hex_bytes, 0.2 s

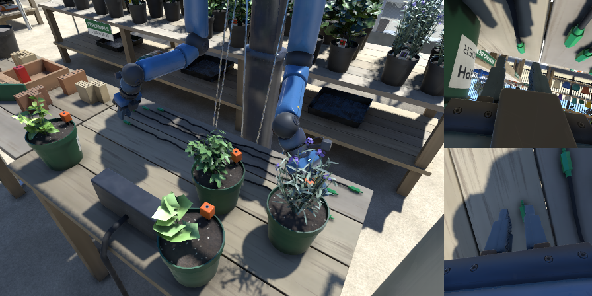R -398 617 925, -41 88 23, 62 8 78, 22. L 276 613 500, 42 67 -61, 75 12 65, 36. Base. Camera 669, 0 65 76, 100 0 0

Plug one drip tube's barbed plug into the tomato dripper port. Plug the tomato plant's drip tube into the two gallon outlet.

7BB8368257C48506D9C3E7BD7EC8E38467659A49E5800800800
